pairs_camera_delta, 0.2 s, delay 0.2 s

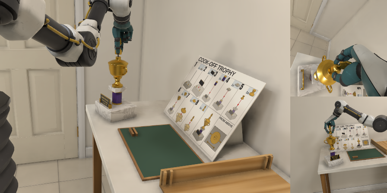R -108 -189 1138, -5 94 34, 0 -34 94, 20, tips 15 30 124, 24 65 125, 5 65 126, -10 43 56, -22 42 51. Base. Camera 498, 6 -94 -34

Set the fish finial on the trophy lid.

position x=+0 y=+5 z=+2 grip=-15 thumb thumb_x=+0 thumb_y=+17 thumb_z=-5 index index_x=-2 index_y=-9 index_z=-3 middle middle_x=+1 middle_y=-9 middle_z=-3 ring ring_x=+0 ring_y=-1 ring_z=+0 little little_x=+0 little_y=+0 little_z=+0 | base forward=+0 left=+0 turn_left=+0.0
